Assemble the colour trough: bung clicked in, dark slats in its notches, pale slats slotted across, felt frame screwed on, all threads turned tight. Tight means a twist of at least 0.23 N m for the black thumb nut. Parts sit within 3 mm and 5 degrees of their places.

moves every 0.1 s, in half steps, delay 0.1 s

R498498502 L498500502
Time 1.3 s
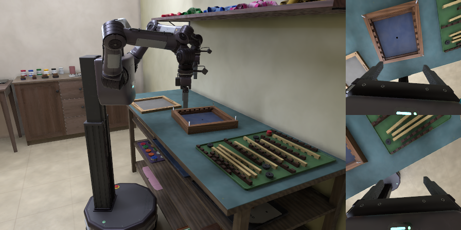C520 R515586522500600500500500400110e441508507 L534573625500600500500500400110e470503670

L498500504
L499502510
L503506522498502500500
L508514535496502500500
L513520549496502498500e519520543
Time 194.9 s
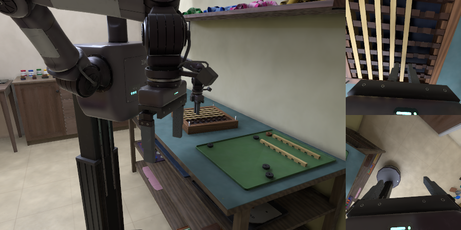C520 R497559361500600500456500410110e424482378 L540632625500600500531500405023e476530606

L498486498
hold
L498498500
hold
hold
B506500496
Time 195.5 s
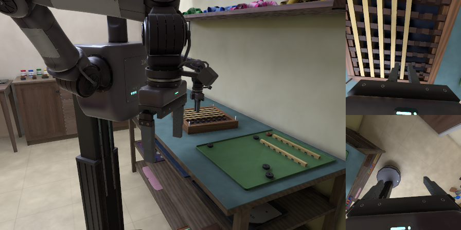C520 R497559361500600500456500410110e424482378 L540630625500600500531500405023e475529606

B518501490
B530502483
B539502478
B545502475
B547502473
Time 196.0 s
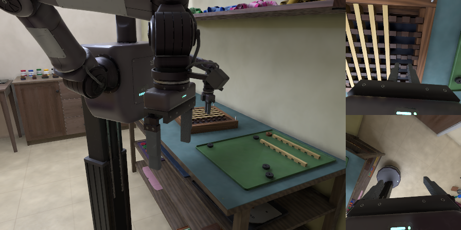C520 R502559352500600500451500413110e430482375 L560630614500600500525500403023e492529600

B545502474
B540502477
B532502481
B521501487
B509500494
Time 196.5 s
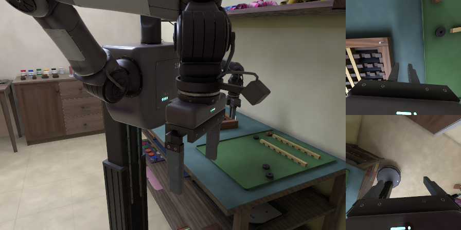C520 R511560337500600500444500417110e439482367 L591630593500600500517500401023e523529585

hold
hold
hold
hold
hold
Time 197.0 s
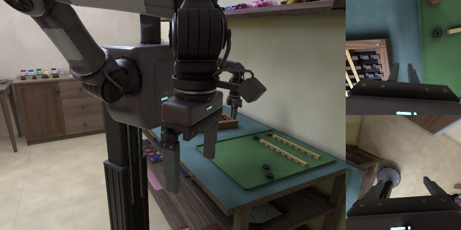C520 R510559338500600500443500418110e440482366 L591630593500600500516500401023e525529583

hold
hold
hold
L507498486500504500495
R496500500 L522498467500510500500
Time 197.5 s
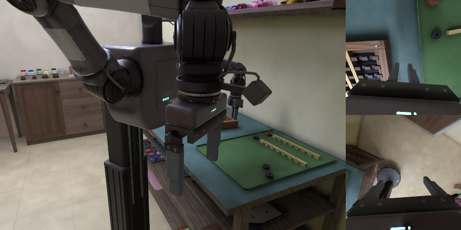C520 R511559337500600500443500418110e441482366 L593630592500600500516500401023e526529583

L540498449500526500500
L548498435500546500500
L555498427500558500500
L555498425500564498500
L555498425500566498500
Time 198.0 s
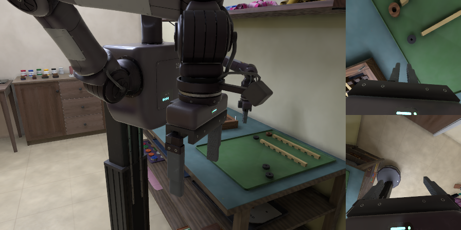C520 R511559337500600500443500418110e441482365 L606630575500600500478500403018e537530581

L555496425500566500500
L555496425500566500500
L557498424500566500500
L557498424500564498500
L555502425500560498500
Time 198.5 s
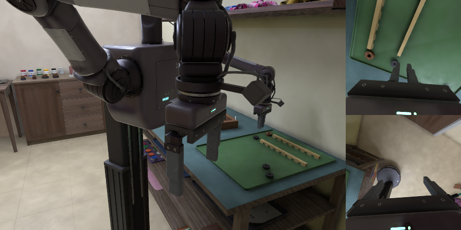C520 R511559337500600500443500418110e441482366 L620630556500600500428500431018e554534574

L548520435500542500500
L538538448500522500500
L522542469
L507534488500502498500
L498518498
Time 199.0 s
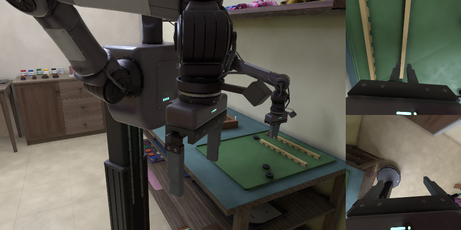C520 R511559337500600500443500418110e440482366 L633638540500600500409500459018e568540565

hold
hold
hold
L500514500
L502530500
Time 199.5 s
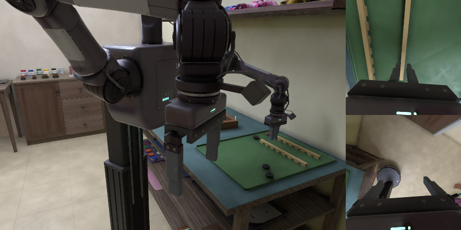C520 R511559337500600500443500418110e440482366 L633640540500600500409500459018e569541564

L500534500
L498528500
L496520498
L496514498
L498506500
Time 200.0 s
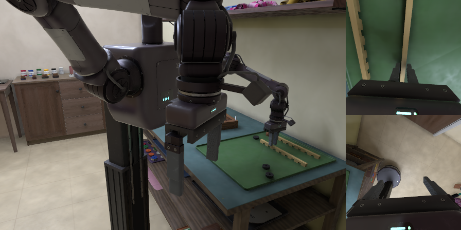C520 R511559337500600500443500418110e440482366 L633648540500600500409500459018e571543562

hold
hold
L496498500500500500482
hold
hold
L498498500
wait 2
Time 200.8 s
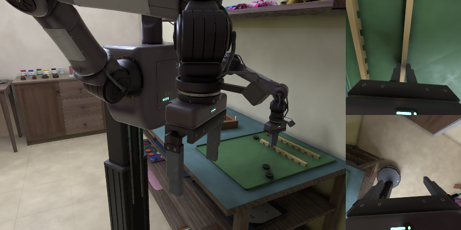C520 R511559337500600500443500418110e440482366 L633649540500600500409500459013e571544561

hold
hold
L496478500
L496456500
L498428500
L492408505
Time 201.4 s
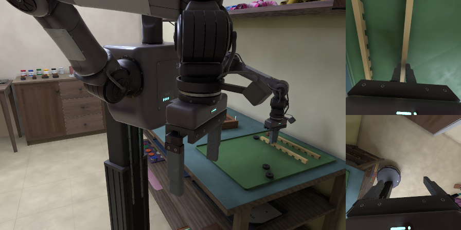C520 R511559337500600500443500418110e441482366 L633643540500600500409500459012e570542563

L472414534500508500500
L449436567500522500500
Re506500498 L434464588498542502500e429476547
L425488597498558502500
L425500597498566500500
